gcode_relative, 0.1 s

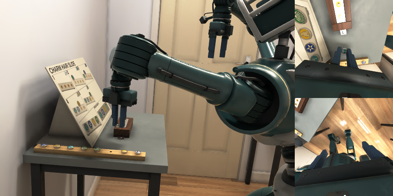R 270 -101 1127, 0 0 -100, 0 -100 0, 110. L 464 244 877, 0 1 -100, -98 -20 0, 18. Base. Camera -107 899 1178, 56 -80 -23, -81 -58 7

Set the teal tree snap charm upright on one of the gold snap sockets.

T2 G91 G1 X9.7 Y-17.4 Z-1.5 A0.0 B0.0 C5.1 S0.0
